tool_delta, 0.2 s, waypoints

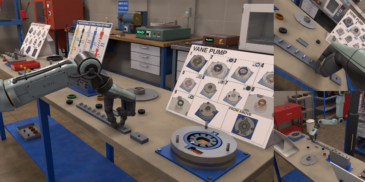R -65 404 877, 1 100 0, 77 -1 64, 4, tips 20 39 149, 21 72 151, 8 52 89, -13 48 80. Base. Camera 430, 0 31 95, 100 0 0

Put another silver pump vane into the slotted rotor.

R500500499500500500496t500505500i501493499m500500500r500500499
